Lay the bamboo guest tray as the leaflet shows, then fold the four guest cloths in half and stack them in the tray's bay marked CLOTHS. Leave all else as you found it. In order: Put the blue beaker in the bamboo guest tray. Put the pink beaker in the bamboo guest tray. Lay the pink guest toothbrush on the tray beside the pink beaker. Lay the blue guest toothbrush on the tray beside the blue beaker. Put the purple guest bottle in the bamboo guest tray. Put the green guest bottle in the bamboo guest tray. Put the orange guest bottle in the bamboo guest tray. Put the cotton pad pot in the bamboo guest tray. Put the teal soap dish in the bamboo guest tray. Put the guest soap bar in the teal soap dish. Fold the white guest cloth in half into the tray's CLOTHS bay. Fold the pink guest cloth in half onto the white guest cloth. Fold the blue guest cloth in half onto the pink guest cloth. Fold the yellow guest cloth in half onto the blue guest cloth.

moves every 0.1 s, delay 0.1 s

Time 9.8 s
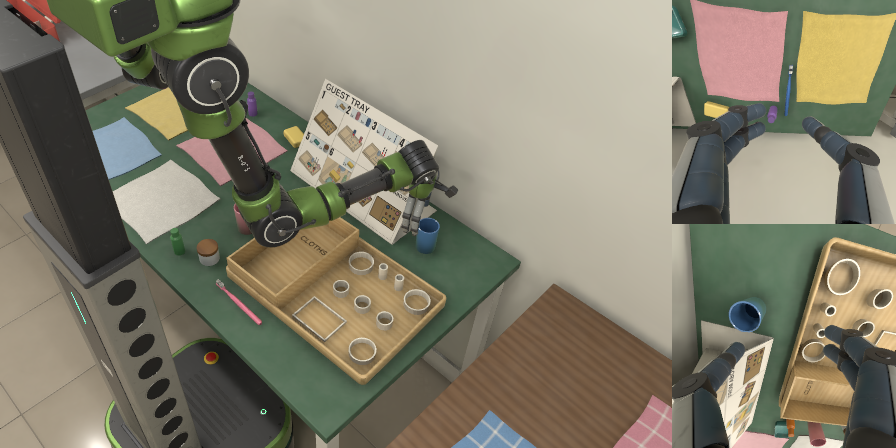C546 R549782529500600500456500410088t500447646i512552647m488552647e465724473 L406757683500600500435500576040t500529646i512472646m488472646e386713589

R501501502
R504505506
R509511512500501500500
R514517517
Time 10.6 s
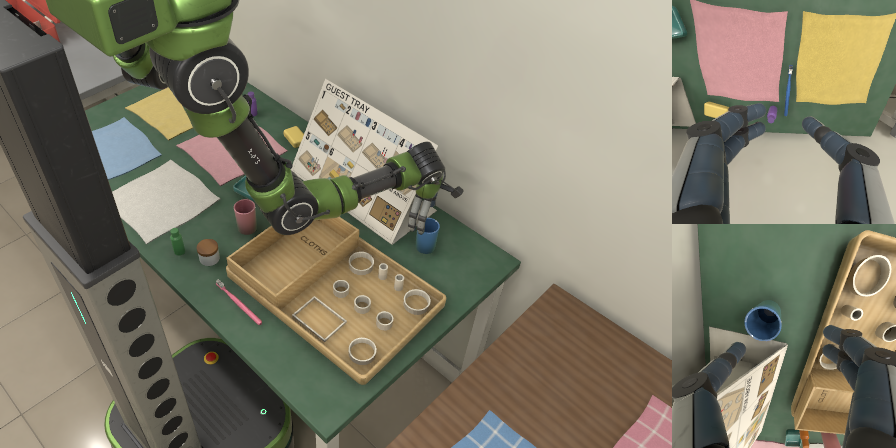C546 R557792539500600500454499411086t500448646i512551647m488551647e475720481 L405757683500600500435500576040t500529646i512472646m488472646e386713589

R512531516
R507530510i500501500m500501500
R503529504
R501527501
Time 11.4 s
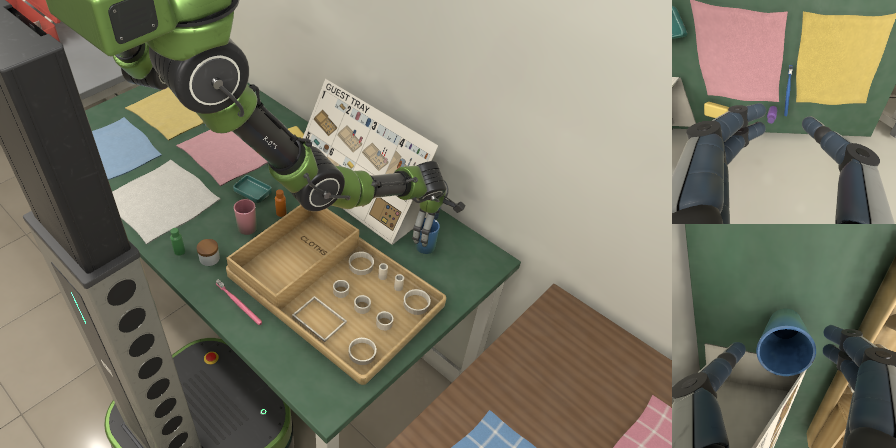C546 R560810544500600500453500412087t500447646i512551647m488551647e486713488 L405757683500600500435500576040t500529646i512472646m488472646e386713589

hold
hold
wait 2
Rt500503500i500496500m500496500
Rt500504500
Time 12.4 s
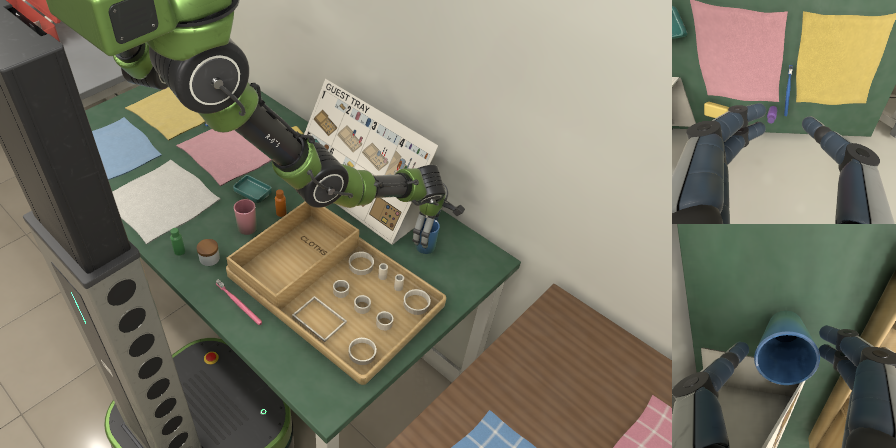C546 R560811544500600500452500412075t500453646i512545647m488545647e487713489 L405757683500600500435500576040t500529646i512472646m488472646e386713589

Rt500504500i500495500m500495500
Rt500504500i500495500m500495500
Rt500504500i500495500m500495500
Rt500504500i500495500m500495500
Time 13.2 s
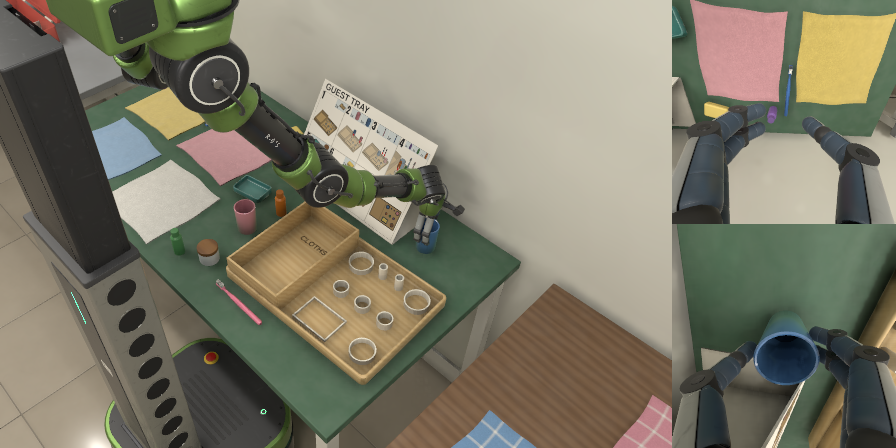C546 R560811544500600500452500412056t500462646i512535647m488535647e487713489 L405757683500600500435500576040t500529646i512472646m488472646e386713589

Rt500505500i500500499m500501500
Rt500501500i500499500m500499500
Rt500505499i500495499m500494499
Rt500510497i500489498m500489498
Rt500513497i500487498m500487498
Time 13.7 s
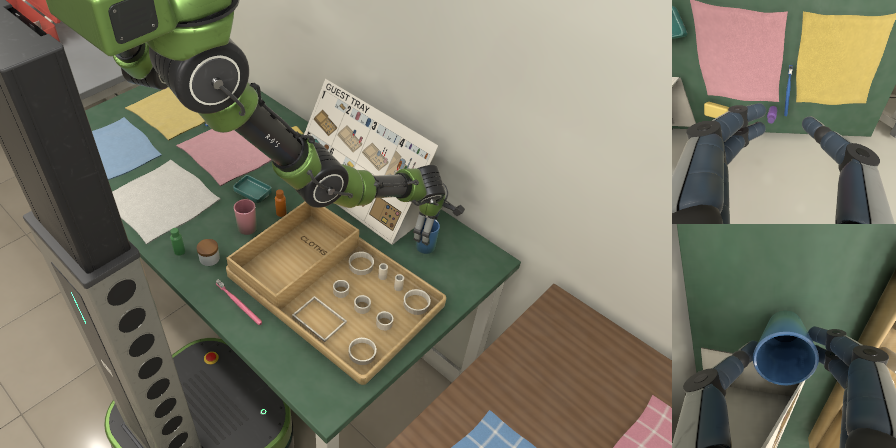C546 R560811544500600500452500412051t500466646i512534647m488534647e487713489 L405757683500600500435500576040t500529646i512472646m488472646e386713589

Rm500489498
Rt500513497m500488498
hold
hold
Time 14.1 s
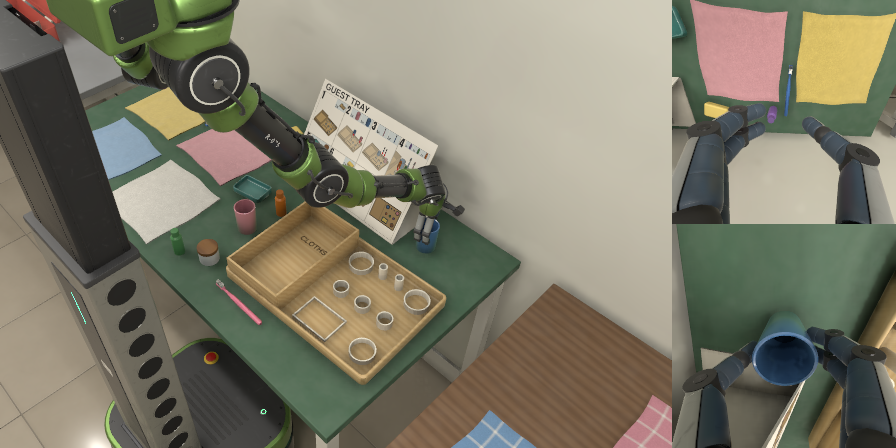C546 R560811544500600500452500412049t500466645i512532647m488533647e487713489 L405757683500600500435500576040t500529646i512472646m488472646e386713589

hold
hold
R499498499
hold
hold
R499498499
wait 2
R499496499
R499493499
R499488499
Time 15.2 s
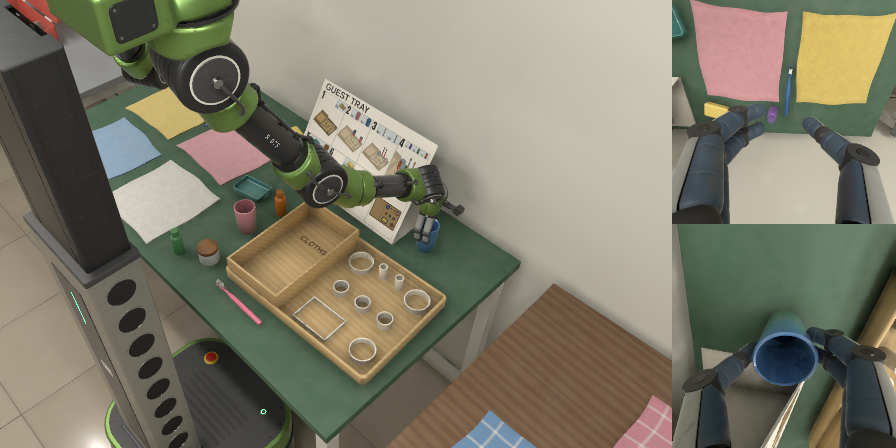C546 R560811544500600500452500412049t500466645i512532647m488533647e487713489 L405757683500600500435500576040t500529646i512472646m488472646e386713589

R499484498
R499478498
R499473498
R496471496
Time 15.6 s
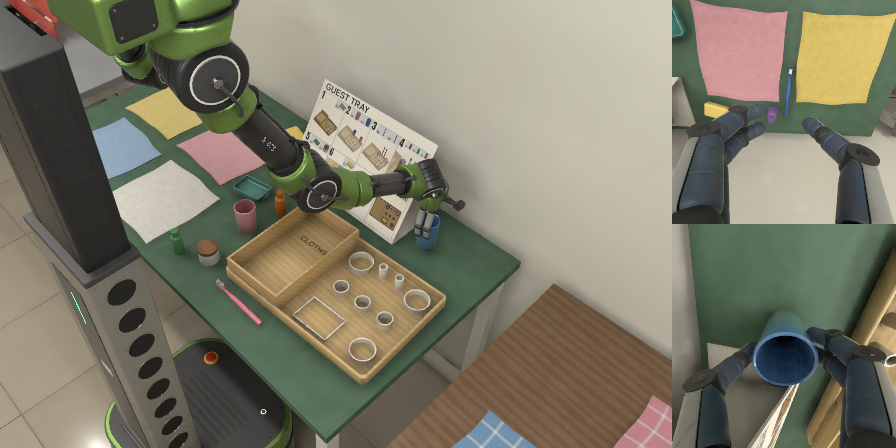C546 R560804544500600500452500412049t500466645i512532647m488533647e483716486 L405757683500600500435500576040t500529646i512472646m488472646e386713589

R491472493
R484475488
R477479484
R469484478
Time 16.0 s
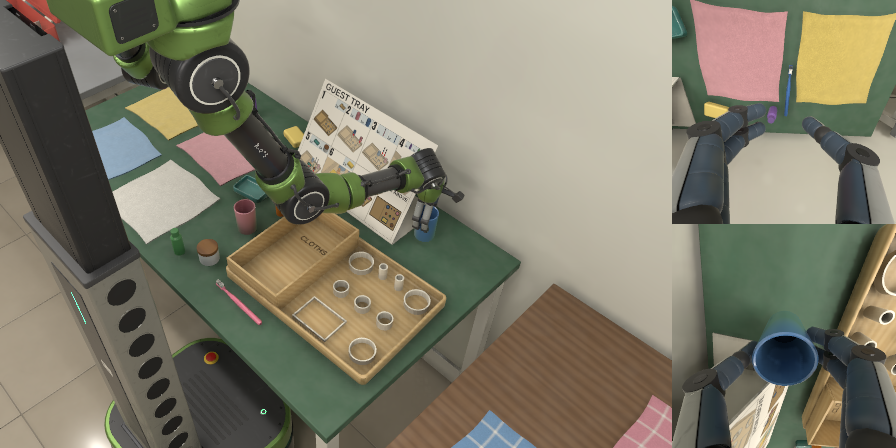C546 R556796541500600500452500412049t500466645i512532647m488533647e475720482 L405757683500600500435500576040t500529646i512472646m488472646e386713589

R463488475
R457492474
R454495475500499500500
R451498478
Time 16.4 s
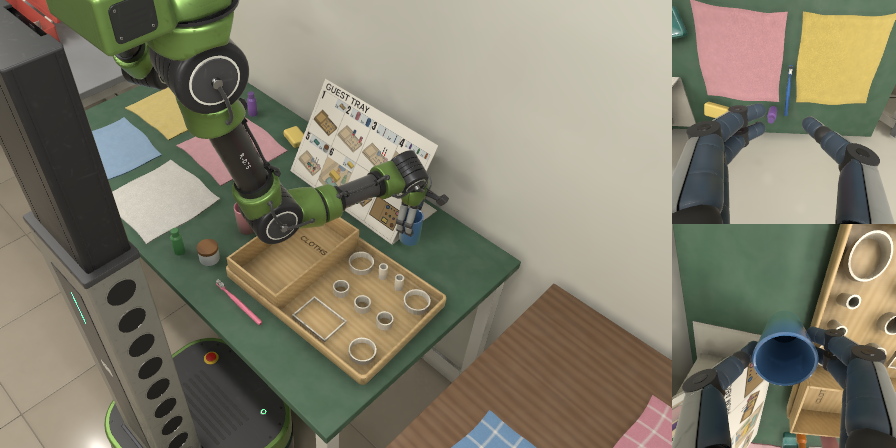C546 R543793533500600500453500412049t500466645i512532647m488533647e461725473 L405757683500600500435500576040t500529646i512472646m488472646e386713589

R449501481500498500500
R449503485
R450505487500498501500
R456507490 L500499499
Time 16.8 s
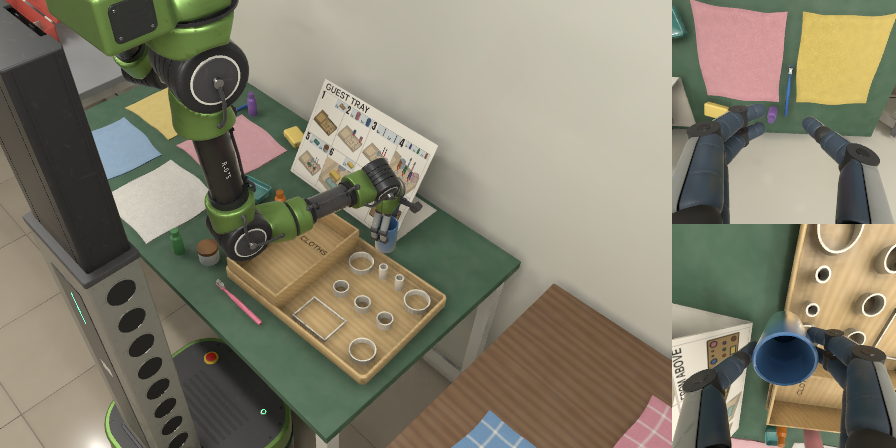C546 R526794528501600500454500411049t500466645i512532647m488533647e447727465 L405757683500600500435500576040t500529646i512472646m488472646e386713589

R463510492500499500500
R473512494500499500500
R482514496
R490514498
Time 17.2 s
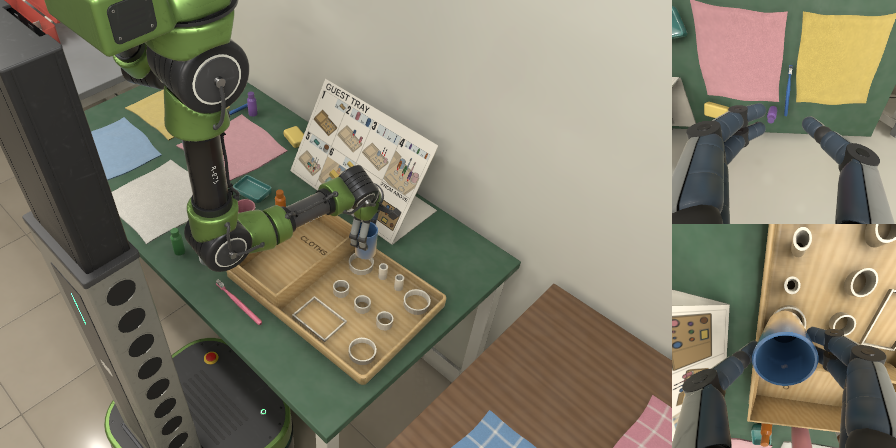C546 R516798527501600500455500411049t500466645i512532647m488533647e440727460 L405757683500600500435500576040t500529646i512472646m488472646e386713589

R495513498
R498510498
R499507499
hold
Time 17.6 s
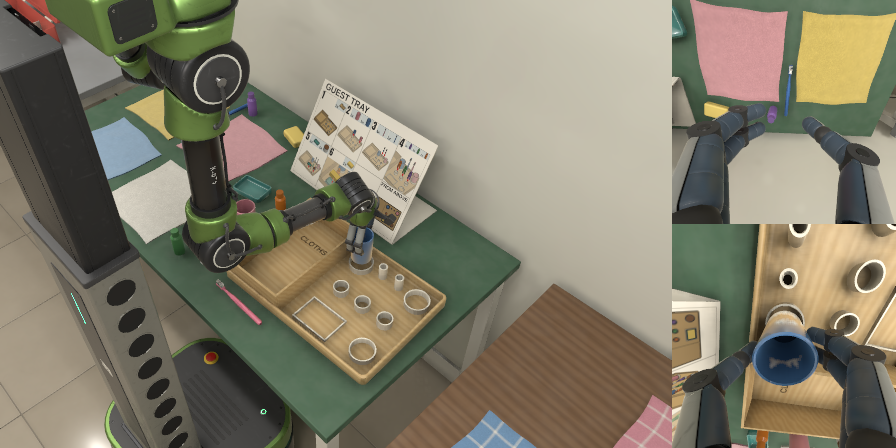C546 R515802526500600500455500410049t500466645i512532647m488533647e440727460 L406757683500600500435500576040t500529646i512472646m488472646e386713589

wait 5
R500500498
hold
hold
hold
R500500499
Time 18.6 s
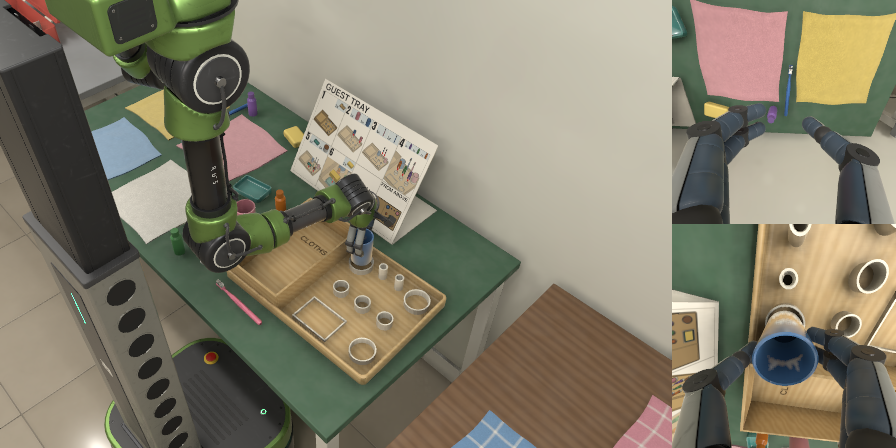C546 R515803526500600500455500410049t500466645i512532647m488533647e440727460 L405757683500600500435500576040t500529646i512472646m488472646e386713589

R500501499
R500503500
R500505499
R500506499
R500506499
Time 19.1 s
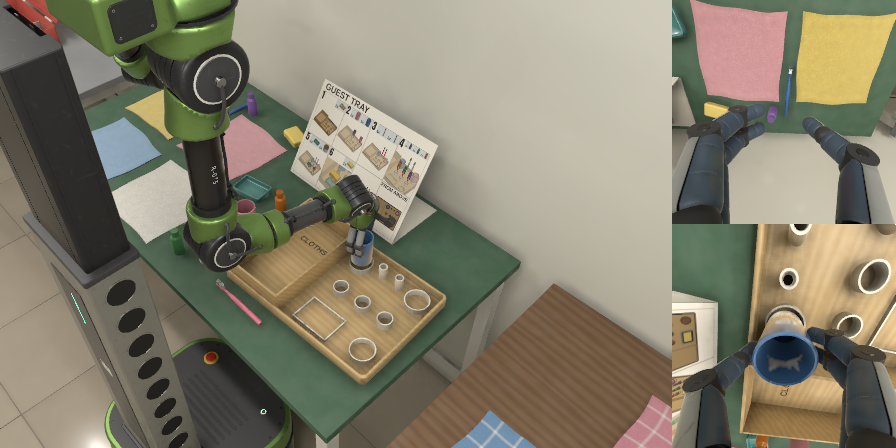C546 R515804526500600500455500410049t500466645i512532647m488533647e440727460 L405757683500600500435500576040t500529646i512472646m488472646e386713589

R499506499
R499506499
R499506499
R500506499
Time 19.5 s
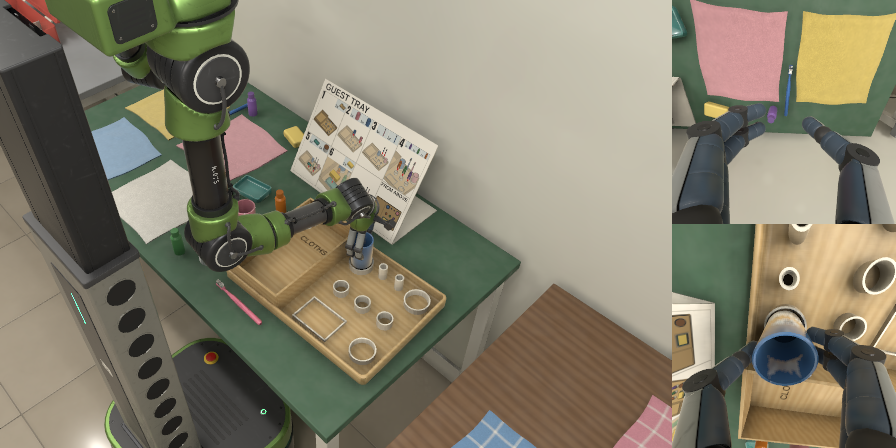C546 R515806526500600500455500410049t500466645i512532647m488533647e441727460 L406757683500600500435500576040t500529646i512472646m488472646e386713589

R500506499
R500506499
R500506499
R500506499
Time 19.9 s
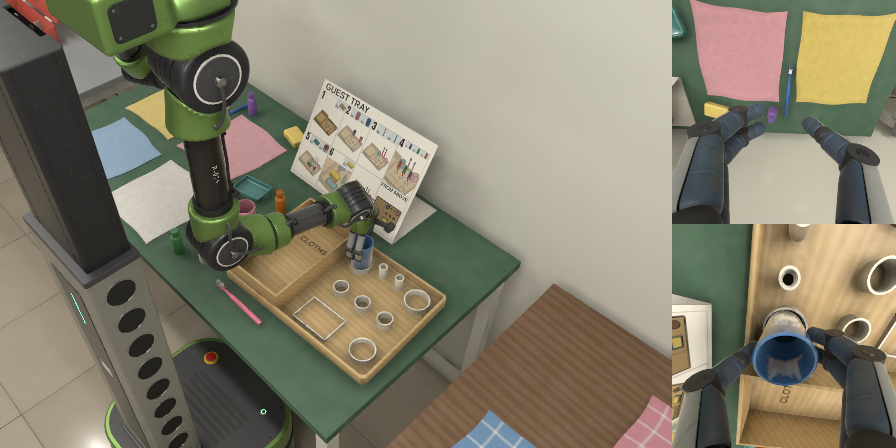C546 R515809526500600500455500411049t500466645i512532647m488533647e441727461 L406757683500600500435500576040t500529646i512472646m488472646e386713589

R500506499
hold
R500499499
hold
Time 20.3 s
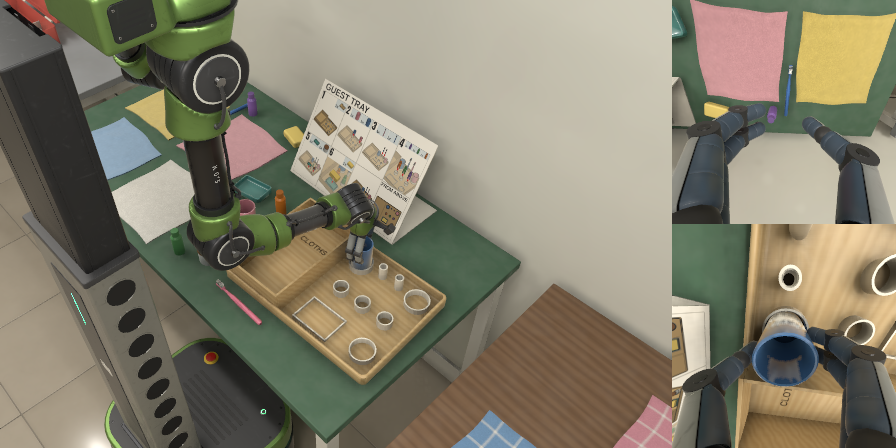C546 R515810526500600500455500411049t500467645i512532647m488533647e442727461 L405757683500600500435500576040t500529646i512472646m488472646e386713589

R500499499
hold
hold
hold
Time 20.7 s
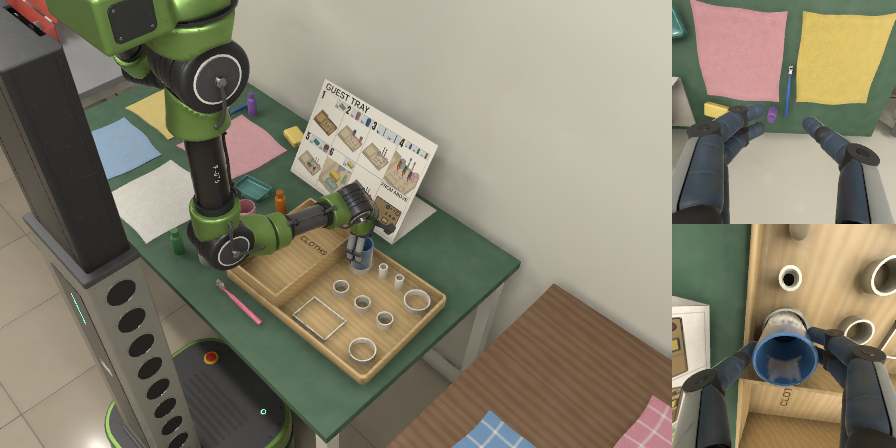C546 R515810526500600500455500411049t500467645i512532647m488533647e442727461 L406757683500600500435500576040t500529646i512472646m488472646e386713590

Rt500509498i500491498m500491498
Rt500503500i500497500m500497500
Rt500499500i500501500m500501500
Rt500498500i500502500m500502500
Rt500497500i500503500m500503500
Rt500496500i500504500m500504500
Rt500490500i500511500m500510500
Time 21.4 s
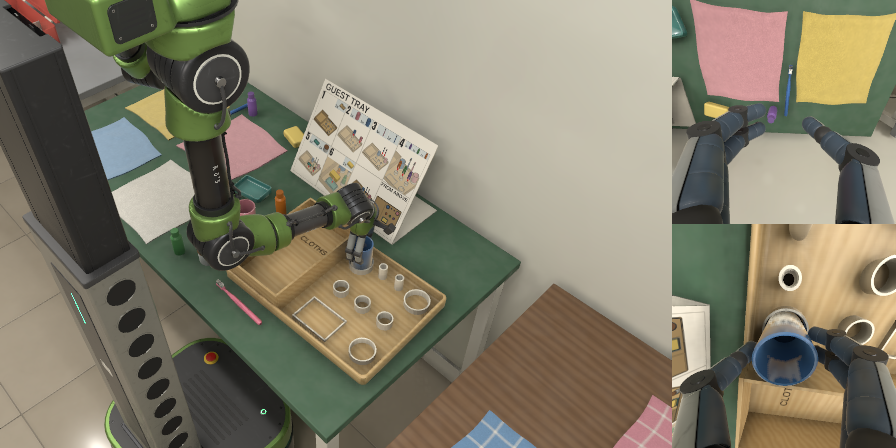C546 R515809526500600500455500410056t500462645i512536647m488536647e442727461 L405757683500600500435500576040t500529646i512472646m488472646e386713589

hold
Rt500494500i500507500
hold
hold
hold
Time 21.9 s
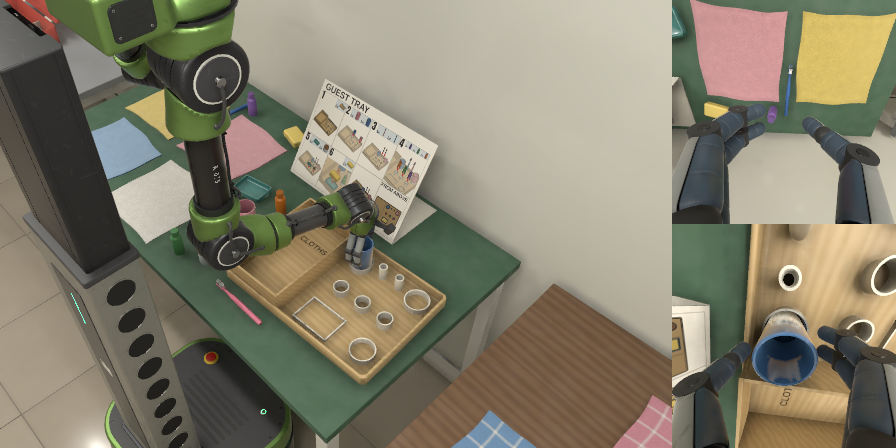C546 R515809526500600500455500410074t500454645i512545647m488544647e442727461 L405757683500600500435500576040t500529646i512472646m488472646e386713589

R500497499
R499493499
R499486499
R499479499
R498472500500499500500
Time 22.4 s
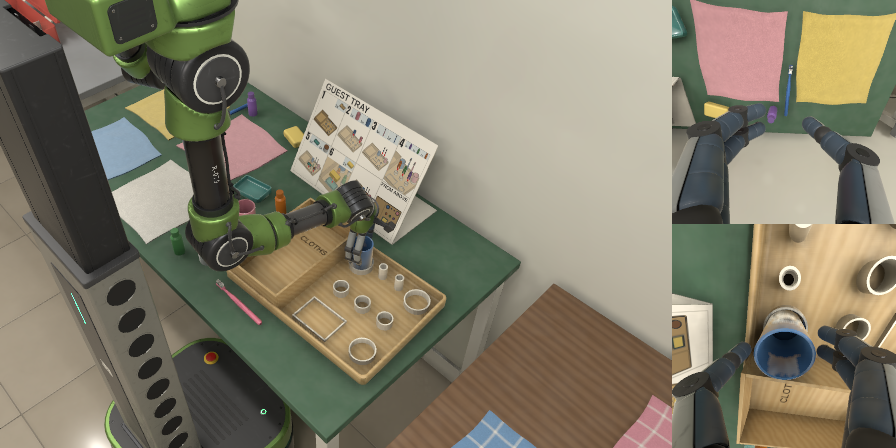C546 R515806526500600500455500410074t500454645i512545647m488544647e441727460 L405757683500600500435500576040t500529646i512472646m488472646e386713589

R495468501500498500500t500499500i500501500m500501500
R488468504500496500500
R480471508500493500500t500498500i500502500m500502500
R470477513500490500500m500502500
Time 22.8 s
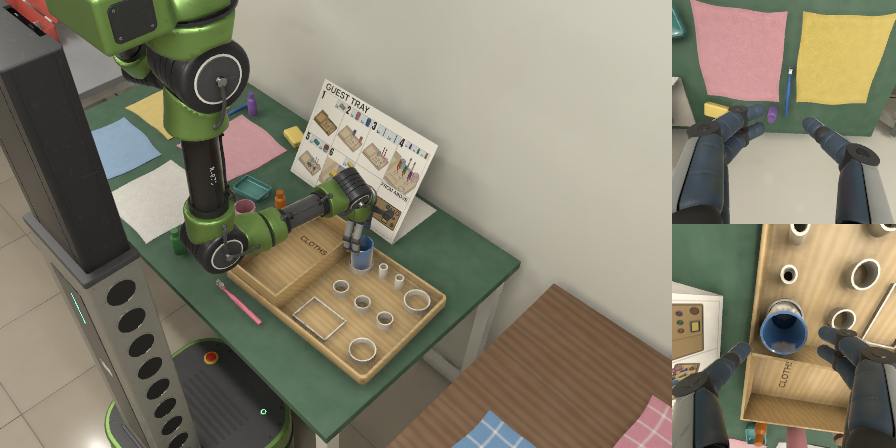C546 R512796528501600500459500409075t500453645i512546647m488545647e438726458 L405757683500600500435500576040t500529646i512472646m488472646e386713589

R461483517500487501500t500497500i500502500m500503500
R455488521500484501500t500498500i500502500
R451490523500482501500t500497500i500503500m500503500
R448492524500482500500
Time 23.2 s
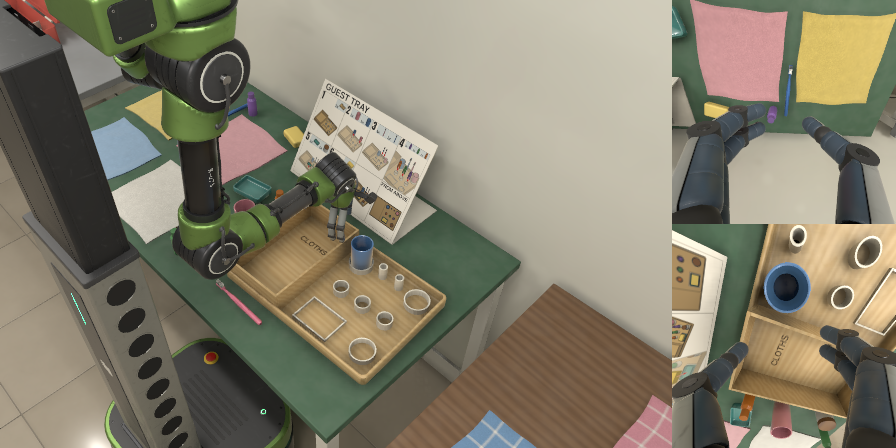C546 R499791535500600500475500403080t500451645i512548647m488548647e436726454 L405757683500600500435500576040t500529646i512472646m488472646e386713589

R447493524501482500500t500498500i500502500m500503500
R447494524501481501500m500502500
R447496523501481501500t500499500i500502500
R447498523500481501500t500499500
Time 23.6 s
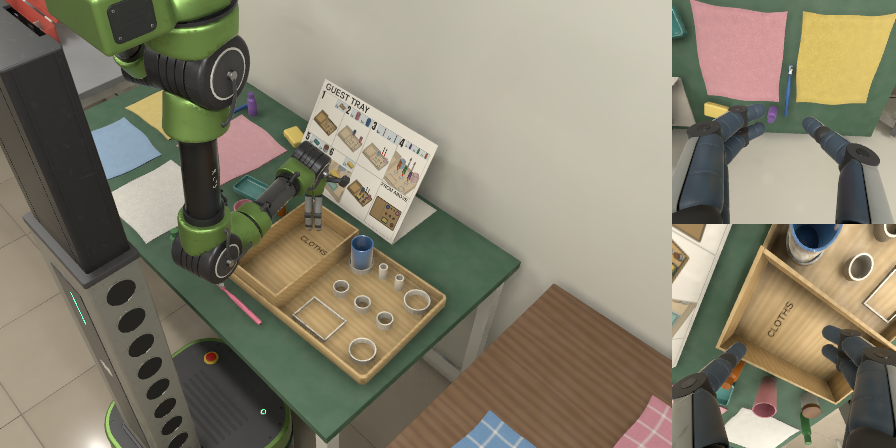C546 R482789543501600500495500400084t500449645i512550647m488550647e437726451 L405757683500600500435500576040t500529646i512472646m488472646e386713589

R446500523500480501500
R446502522501480501500
R446504522501480501500
R446506521501479501500
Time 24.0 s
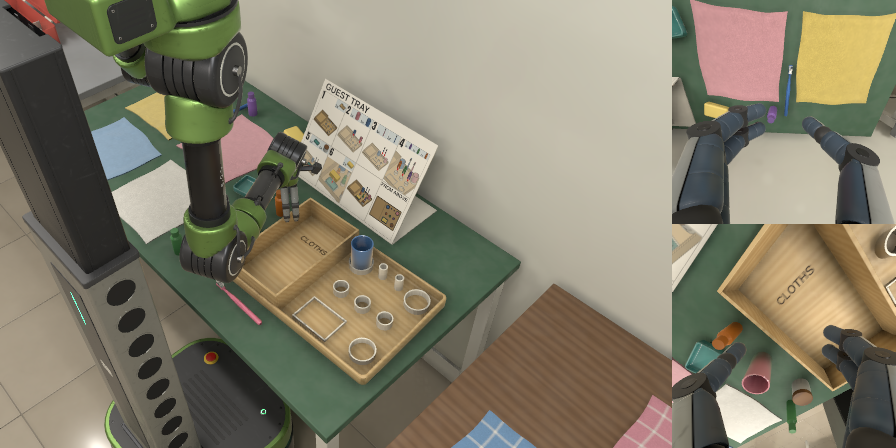C546 R465790551501600500517500402085t500448645i512551647m488550647e441726451 L405757683500600500435500576040t500529646i512472646m488472646e386713589

R446506522500479501500
R447507521500480501500
R450508520500481501500
R456510517501483501500
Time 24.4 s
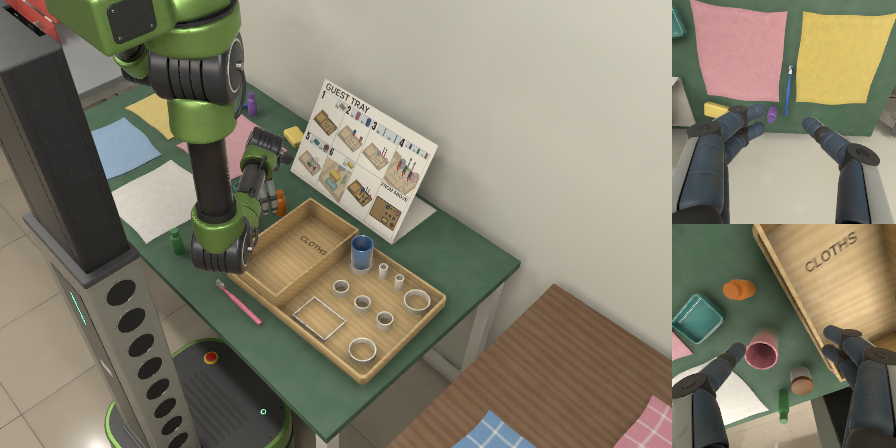C546 R448792558501600500539499408085t500448645i512551647m488550647e444727457 L405757683500600500435500576040t500529646i512472646m488472646e386713589

R464511514501486501500
R474512509501490501500
R483512506500493501500
R491510502
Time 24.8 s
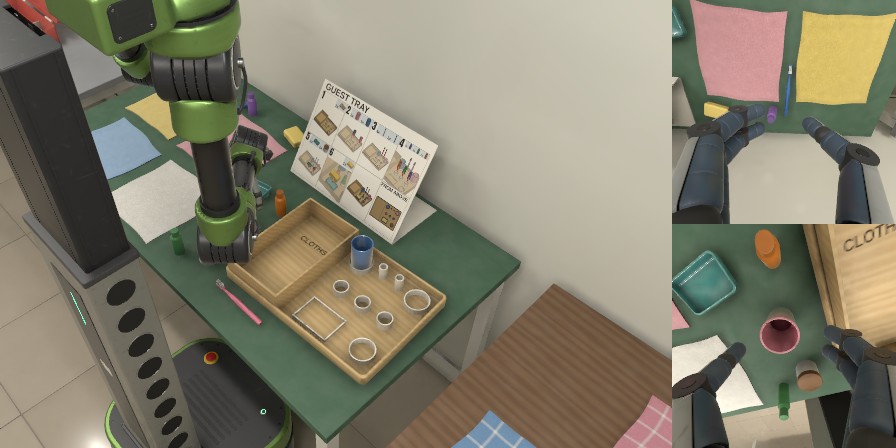C546 R438796562501600500551500414085t500448645i512551647m488550647e445727461 L405757683500600500435500576040t500529646i512472646m488472646e386713589

R496508500
R499504500
hold
hold
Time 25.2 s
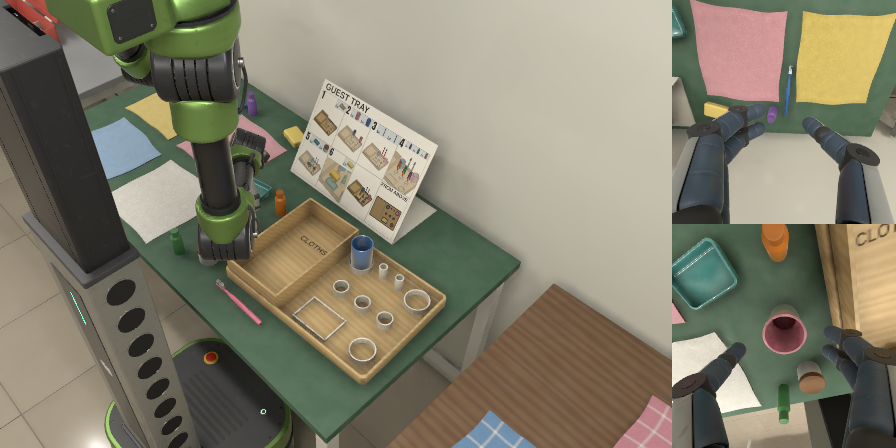C546 R437798563500600500553500415085t500448645i512551647m488550647e445727463 L405757683500600500435500576040t500529646i512472646m488472646e386713589

hold
R500501499
R500503499
R500507498
R500510498
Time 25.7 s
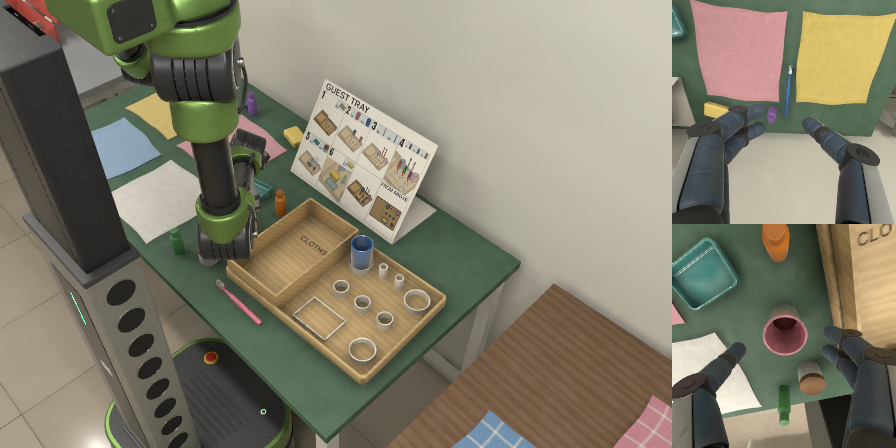C546 R437799563500600500553500415085t500448645i512551647m488550647e445727463 L405757683500600500435500576040t500529646i512472646m488472646e386713589

R500514498
R500518499
R500520499
R500521499
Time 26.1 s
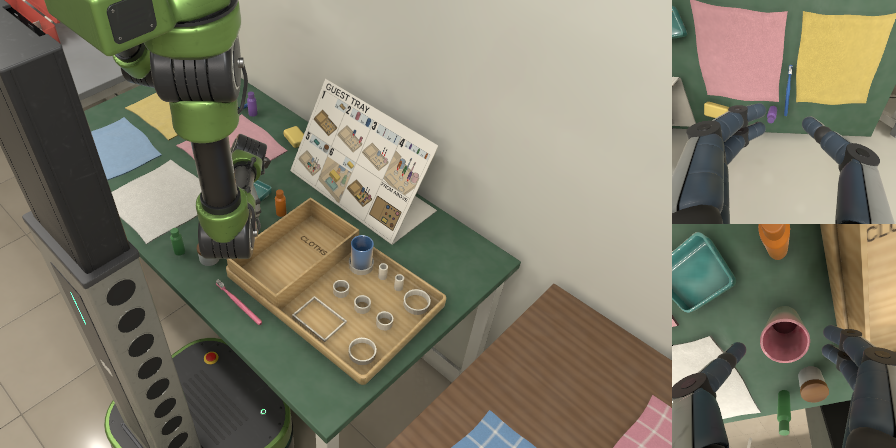C546 R437805563500600500553500415085t500448645i512551647m488550647e445727464 L405757683500600500435500576040t500529646i512472646m488472646e386713589

R500519498
R500516499
R500511499
R500507499
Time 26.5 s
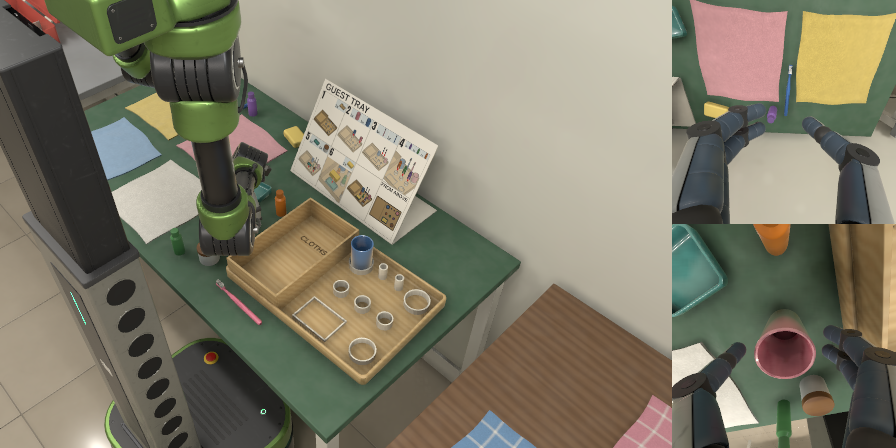C546 R437810563500600500553500415085t500448645i512551647m488550647e445727466 L405757683500600500435500576040t500529646i512472646m488472646e386713589

R500504498
hold
hold
hold
Rt500505500i500496500m500496500
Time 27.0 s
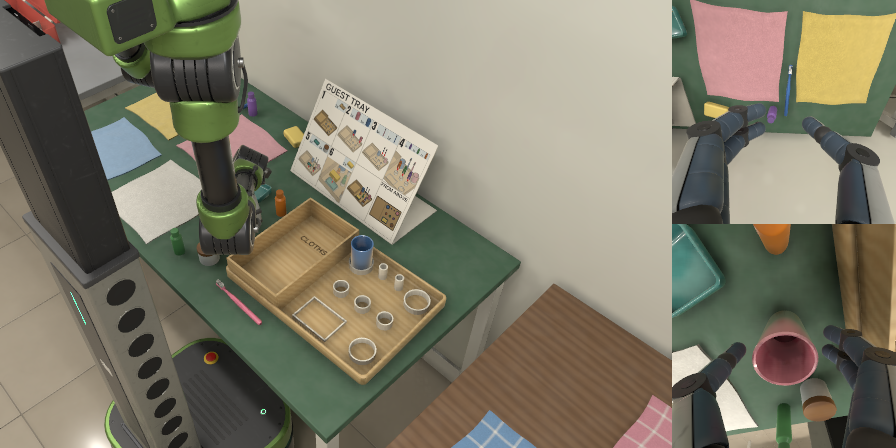C546 R437811563500600500553500415085t500448645i512551647m488550647e445727466 L405757683500600500435500576040t500529646i512472646m488472646e386713589

hold
Rt500505500i500496500m500496500
Rt500505500i500496500m500495500
Rt500505500i500496500m500495500
